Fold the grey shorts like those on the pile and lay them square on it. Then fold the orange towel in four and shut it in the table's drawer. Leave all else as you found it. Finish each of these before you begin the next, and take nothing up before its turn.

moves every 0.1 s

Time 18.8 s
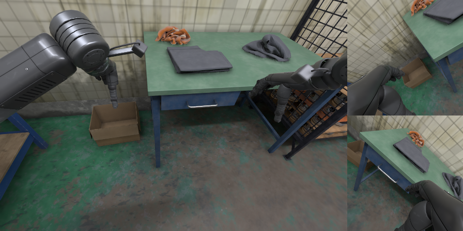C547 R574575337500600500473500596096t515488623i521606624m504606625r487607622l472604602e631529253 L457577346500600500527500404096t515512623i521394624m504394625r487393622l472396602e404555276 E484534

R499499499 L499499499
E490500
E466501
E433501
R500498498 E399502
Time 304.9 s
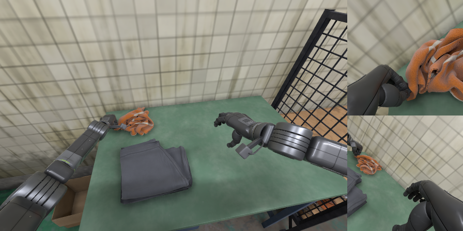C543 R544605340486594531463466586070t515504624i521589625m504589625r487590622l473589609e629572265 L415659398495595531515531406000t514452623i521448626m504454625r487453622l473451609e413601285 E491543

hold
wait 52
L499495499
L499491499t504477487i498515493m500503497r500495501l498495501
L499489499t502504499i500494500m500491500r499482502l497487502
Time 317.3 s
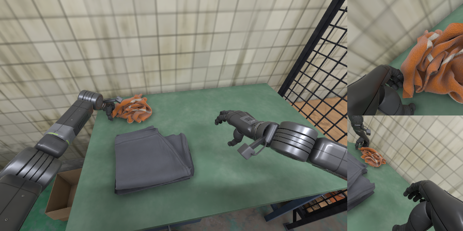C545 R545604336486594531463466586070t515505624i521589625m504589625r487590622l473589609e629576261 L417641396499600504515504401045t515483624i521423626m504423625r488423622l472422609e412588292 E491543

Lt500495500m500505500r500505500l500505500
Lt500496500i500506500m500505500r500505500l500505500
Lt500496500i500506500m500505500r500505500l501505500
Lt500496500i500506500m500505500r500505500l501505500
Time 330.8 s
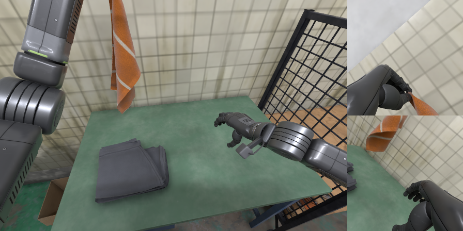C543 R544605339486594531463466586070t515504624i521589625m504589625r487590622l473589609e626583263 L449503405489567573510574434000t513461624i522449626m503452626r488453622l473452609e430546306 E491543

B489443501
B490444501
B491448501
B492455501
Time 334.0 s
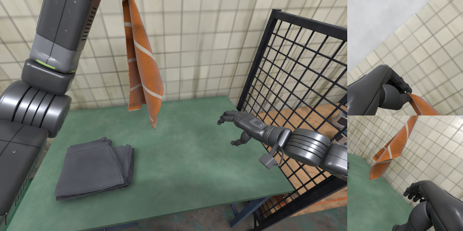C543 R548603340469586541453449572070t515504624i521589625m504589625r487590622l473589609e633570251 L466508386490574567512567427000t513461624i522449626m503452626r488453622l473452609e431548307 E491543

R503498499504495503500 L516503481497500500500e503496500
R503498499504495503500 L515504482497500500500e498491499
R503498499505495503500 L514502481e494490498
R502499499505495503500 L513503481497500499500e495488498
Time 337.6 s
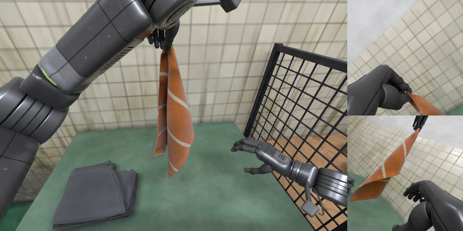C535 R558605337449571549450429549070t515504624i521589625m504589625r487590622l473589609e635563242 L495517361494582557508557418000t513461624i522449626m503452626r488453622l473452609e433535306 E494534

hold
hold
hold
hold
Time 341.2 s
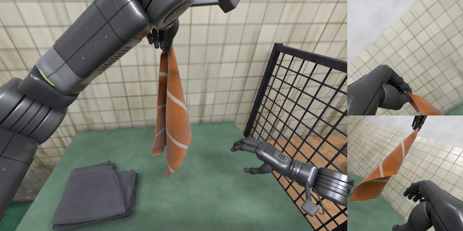C535 R557605337448571548451430551070t515504624i521589625m504589625r487590622l473589609e635563242 L495517361496582557506557418000t513461624i522449626m503452626r488453622l473452609e432536306 E494534

R497496502494502506500e500503501 L495499498500510499500e478493495
R496496501493502507500e500503502 L495500497500511499500e476494494
R496495502493502507500e500503501 L496499497500511500500
R497496501493501507500e500501502 L496499497500511500500
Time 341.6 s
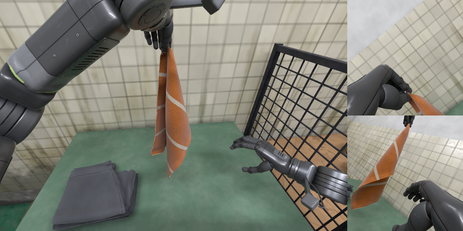C535 R556603338443570543459430559070t515504624i521589625m504589625r487590622l473589609e635564242 L494518360504582557494557418000t513461624i522449626m503452626r488453622l473452609e423534304 E494534

R498496502493502507500e500500502 L496499498500512500500
R498496502493502507500e500501502 L496499498500512499500e490514501
R497496502492502507500e500501503 L496499498500511499500e491515501
R496496502493502507500e500499503 L496500498500511500500
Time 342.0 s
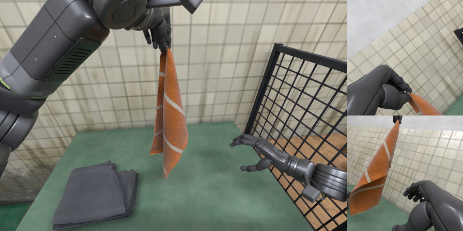C535 R556602338437568538466432566070t515504624i521589625m504589625r487590622l473589609e635564243 L493517359513582556483557420000t513461624i522449626m503452626r488453622l473452609e418539304 E494534

R496496501493502507500e500497504 L496499497500511500500
R497495501493501507500e500497504 L496499497500511500500
R497496501493501507500e500497504 L495499498500511500500
R497496502493502507500 L496500498500511500500
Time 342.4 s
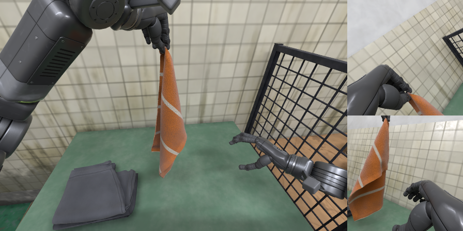C535 R554600339431565532475437574070t515504624i521589625m504589625r487590622l473589609e635563245 L492518359521582553469557424000t513460624i522449626m503452626r488453622l473452609e414543303 E494534

R497496501493502507500 L496499498500511499500
R497496501493502507500 L496500498500511499500
R496496501493501507500 L496499498500511500500
R496496501493501507500 L496499498500511500500
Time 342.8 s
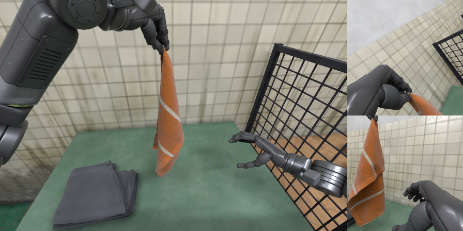C535 R553599340426561528483442580070t515504624i521589625m504589625r487590622l473589609e635562247 L492518358529582549459557429000t513460624i522449626m503452626r488453622l473452609e411546302 E494534

R497496501493502507500 L496499498500511500500
R497496501493502507500 L496500498500512500500
R497495501493502507500 L496499497501512499500
R497496501493502507500 L495499497500511499500
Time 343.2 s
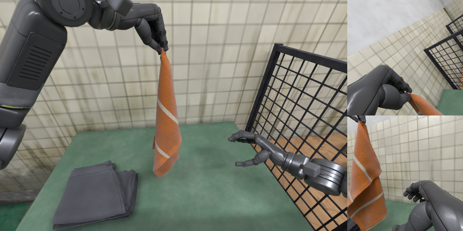C535 R552598340420555523491450586070t515504624i521589625m504589625r487590622l473589609e635561248 L491518358538582544447558438000t513460624i522449626m503452626r488453622l473452609e409550302 E494534

R496496501493502506500 L496499498500511500500
R496496501493501507500 L496499498500511500500
R496496501493501507500 L497499498500511500500
R497496501493502507500 L496499498500511500500
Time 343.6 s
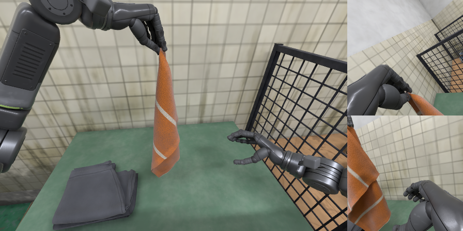C535 R551596341415549519497459591070t515504624i521589625m504589625r487590622l473589609e634559250 L490518357544582537438558447000t513460624i522449626m503452626r488453622l473452609e409552302 E494534

R497496501493502507500 L496499498500511500500
R497496501493502507500 L496499498500511500500
R497496501493502507500 L497499498500511500500
R496496501493502507500 L497499498500511500500
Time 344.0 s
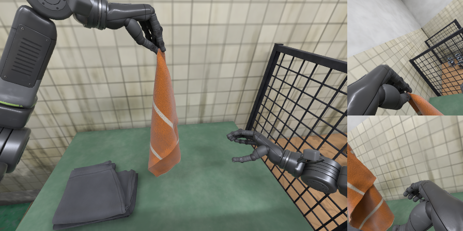C535 R550595342411542517504468595070t515504624i521589625m504589625r487590622l473589609e634557252 L489518357549582530430557457000t513460624i522448626m503452626r488453622l473452609e410553303 E494534

R496497501493501507500 L497500497500511500500
R496496501493501507500 L496500497500511500500
R497496500493502507500 L496499498500512499500
R497496500493502507500 L497499498500512500500
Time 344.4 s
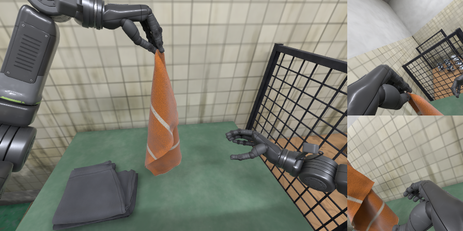C535 R549593343407534515508479597070t515504624i521589625m504589625r487590622l473589609e634555254 L488519356553582522425558468000t513460624i522448626m503452626r488453622l473452609e413554303 E494534

R497496500493502507500 L497499498501511500500
R496496501493502506500 L497499498501511500500
R496496500493501506500 L497499498500511500500
R497497500494501505500 L497499498500508500500
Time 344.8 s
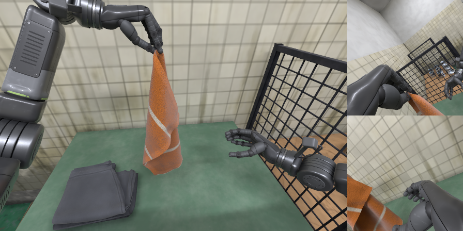C535 R548592343405527515512490599070t515504624i521589625m504589625r487590622l473589609e634554255 L488519356556582514421558481000t513460624i522448626m503452626r488453622l473452609e416553305 E494534

R498497500496501504500 L497499498500506500500
R498498499
hold
hold
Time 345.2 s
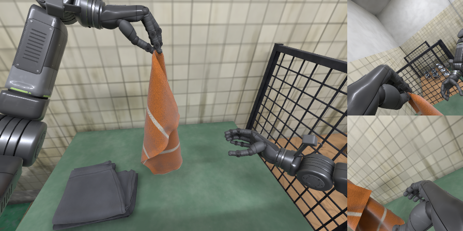C535 R547592343404524514513494599070t515504624i521589625m504589625r487590622l473589609e633554255 L488519355557582510420558485000t513460624i522448626m503452626r488453622l473452609e418552305 E494534

hold
hold
hold
hold
hold
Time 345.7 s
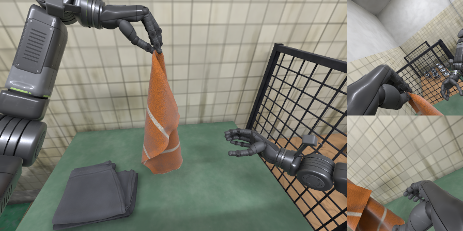C535 R547592343404524514513494599070t515504624i521589625m504589625r487590622l473589609e633554256 L487519355557582510420558485000t513460624i522448626m503452626r488453622l473452609e418552305 E494534

hold
hold
hold
hold
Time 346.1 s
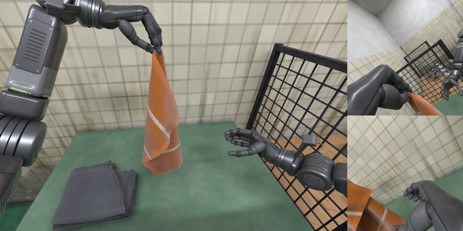C535 R547592343404524514513494599070t515504624i521589625m504589625r487590622l473589609e633554256 L487519355557582511420558485000t513460624i522448626m503452626r488453622l473452609e418552305 E494534

hold
hold
R498498499
hold
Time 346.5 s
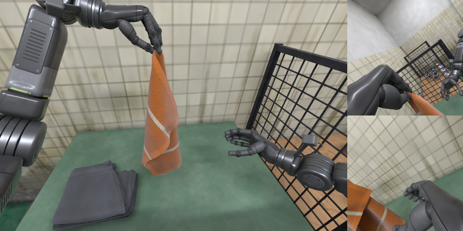C535 R547591343404524514513494599070t515504624i521589625m504589625r487590622l473589609e633554256 L487519355557582511420558485000t513460624i522448626m503452626r488453622l473452609e418552305 E494534

hold
R499499498
hold
L499499498500501500500
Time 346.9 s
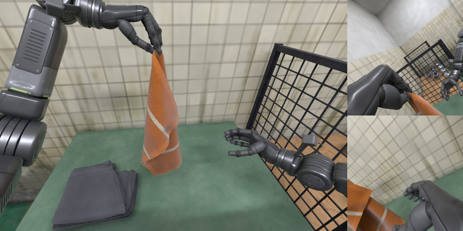C535 R547591343404524514513494599070t515504624i521589625m504589625r487590622l473589609e633554255 L487519355557582510420558485000t513460624i522448626m503452626r488453622l473452609e418552305 E494534

L499499497500502500500
L499499496500504500500
L499500496500506500500
L498500495500508500500
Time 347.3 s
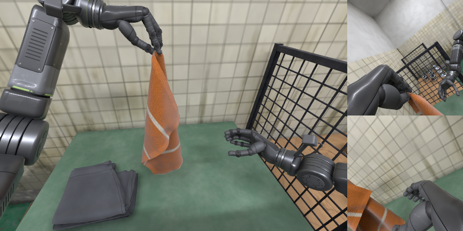C535 R547591343404524514513494599070t515504624i521589625m504589625r487590622l473589609e633554255 L488519354557582507419557490000t513460624i522448626m503452626r488453622l473452609e419551305 E494534

L498501495500508500500
L498501495501508500500
L499501495500508500500
L499500495500508500500
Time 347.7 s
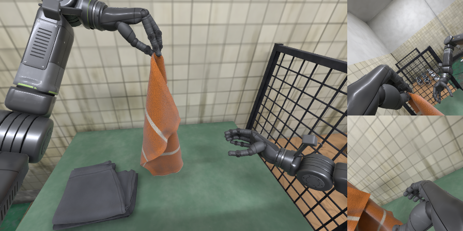C535 R547591343404524514513494599070t515504624i521589625m504589625r487590622l473589609e633554255 L487520353557582500418557500000t513460624i522448626m503452626r488453622l473452609e421550306 E494534

L499500495500508500500
L499500495500508500500
L498501495500508500500
L499501495500508500500
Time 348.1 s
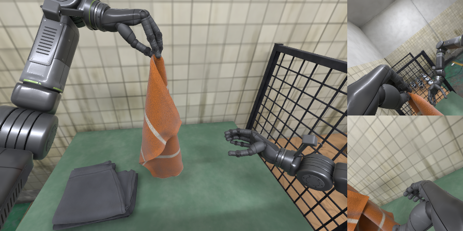C535 R547591343404524514513494599070t515504624i521589625m504589625r487590622l473589609e633554255 L487521351557582494419557509000t513460624i522448626m503452626r488453622l473452609e424548307 E494534

L499501495500508500500e503492499
L499501495500508500500e503491499
L498501495500508500500e505491500
L498501495500508500500e507492500
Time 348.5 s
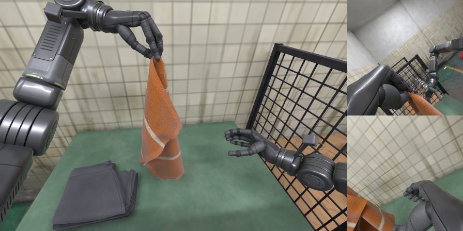C535 R547591343404524514513494599070t515504624i521589625m504589625r487590622l473589609e633554255 L487522349556582487420558518000t513459624i522448626m503452626r488453622l473452609e426546307 E494534

L499500495500508500500e506490499
L499501495500508500500e507490500
L499501495500508500500e508489500
L499501495501508500500
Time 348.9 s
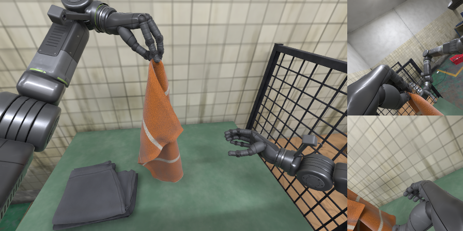C535 R547591343404524514513494599070t515504624i521589625m504589625r487590622l473589609e633554255 L487522348554582481423558527000t513459624i522448626m503452626r488453622l473452609e428542307 E494534

L499500495500508500500
L499500495500507500500
L499500496500506500500
L498500497
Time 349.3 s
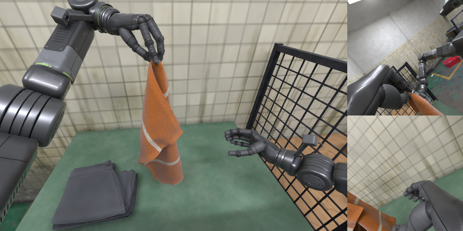C535 R547591343404524514513494599070t515504624i521589625m504589625r487590622l473589609e633554255 L487523347552582476425558534000t513459624i522448626m503452626r488453622l473452609e432538306 E494534

hold
L498499498
hold
hold
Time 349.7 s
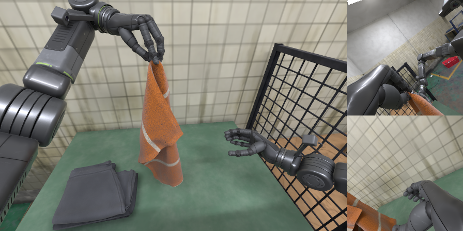C535 R547591343404524514513494599070t515504624i521589625m504589625r487590622l473589609e633554255 L487523346552582476426558534000t513459624i522448626m503452626r488453622l473452609e433538306 E494534

hold
hold
hold
hold
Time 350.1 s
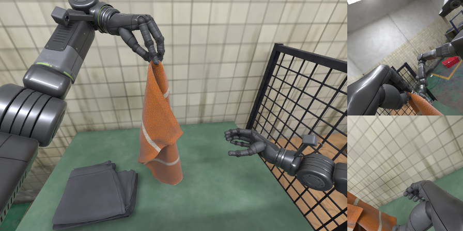C535 R547591343404524514513494599070t515504624i521589625m504589625r487590622l473589609e633554255 L487523347552582476425557534000t513459624i522448626m503452626r488453622l473452609e433538306 E494534

hold
hold
hold
hold
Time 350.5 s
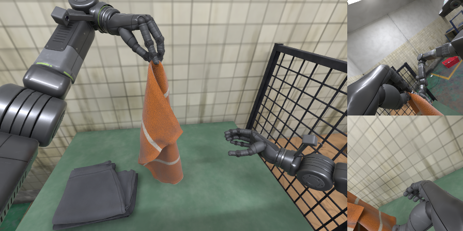C535 R547591343404524514513494599070t515504624i521589625m504589625r487590622l473589609e633554255 L487523347552582476425557534000t513459624i522448626m503452626r488453622l473452609e433538306 E494534

hold
hold
hold
hold
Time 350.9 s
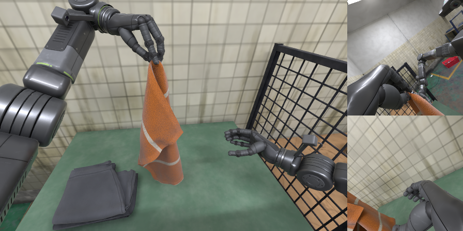C535 R547591343404524514513494599070t515504624i521589625m504589625r487590622l473589609e633554255 L487523347552582476425557534000t513459624i522448626m503452626r488453622l473452609e433538306 E494534

hold
hold
hold
hold
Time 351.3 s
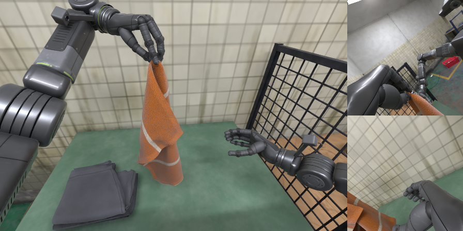C535 R547591343404524514513494599070t515504624i521589625m504589625r487590622l473589609e633554255 L487523347552582476425557534000t513459624i522448626m503452626r488453622l473452609e433538306 E494534

hold
hold
hold
hold
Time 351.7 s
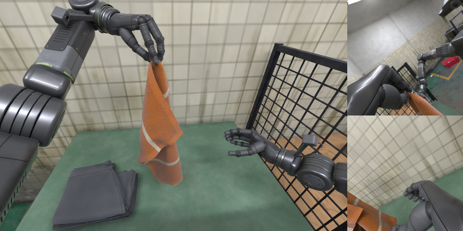C535 R547591343404524514513494599070t515504624i521589625m504589625r487590622l473589609e633554255 L487523347552582476425557534000t513459624i522448626m503452626r488453622l473452609e433538306 E494534

hold
hold
hold
hold
hold
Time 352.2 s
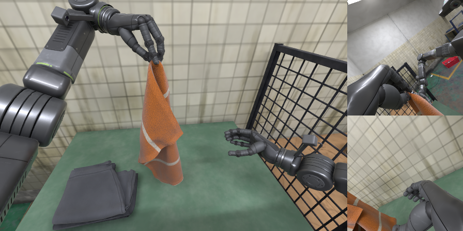C535 R547591343404524514513494599070t515504624i521589625m504589625r487590622l473589609e633554255 L487523347552582476425557534000t513459624i522448626m503452626r488453622l473452609e433538306 E494534

hold
hold
hold
hold
hold
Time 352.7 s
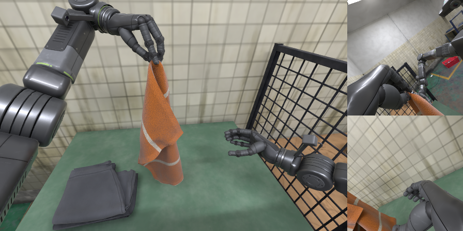C535 R547591343404524514513494599070t515504624i521589625m504589625r487590622l473589609e633554255 L487523347552582476425557534000t513459624i522448626m503452626r488453622l473452609e433538306 E494534

hold
hold
hold
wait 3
R499499499
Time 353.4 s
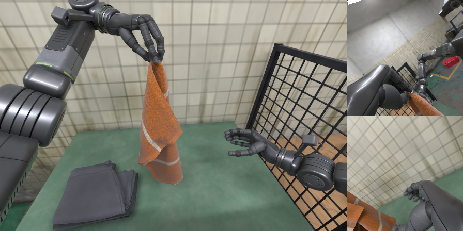C535 R547591343404524514513494599070t515504624i521589625m504589625r487590622l473589609e633554255 L487523347552582476425557534000t513459624i522448626m503452626r488453622l473452609e433538306 E494534

R501499501500501500500
R505499503500502499500
R509500505500503498500
R512500507500505497500
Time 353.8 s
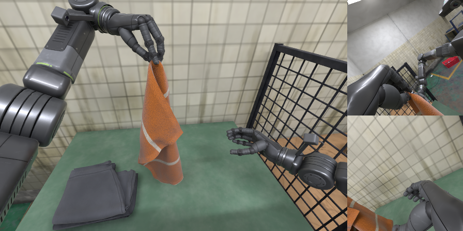C535 R550592345405526517516494598070t515504624i521589625m504589625r487590622l473589609e634554254 L487523347552582476425558534000t513459624i522448626m503452626r488453622l473452609e433538306 E494534

R516501509500506497500
R519501510500507496500
R522501512500507496500
R523502513499508496500
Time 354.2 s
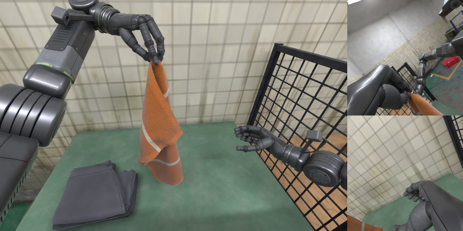C535 R557593350408530525524493597070t515504624i521589625m504589625r487590622l473589609e634558251 L487523347552582476425557534000t513459624i522448626m503452626r488453622l473452609e433538306 E494534

R525503513499509496500e501509492
R526504513498509496500e501515491 Le502499500
R526505513497508497500e500519492 Le502499500
R524505513497508498500e499520494
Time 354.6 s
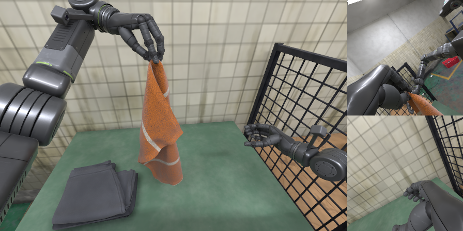C535 R570595357414536536536495593070t515504624i521589625m504589625r487590622l473589609e634562248 L487523347552582476425557534000t513459624i522448626m503452626r488453622l473452609e433538306 E494534

R522508512496507498500e498521496
R518509512495506498500e497522499
R513509511495504499500e496524501
R508509511495502500500e494526505
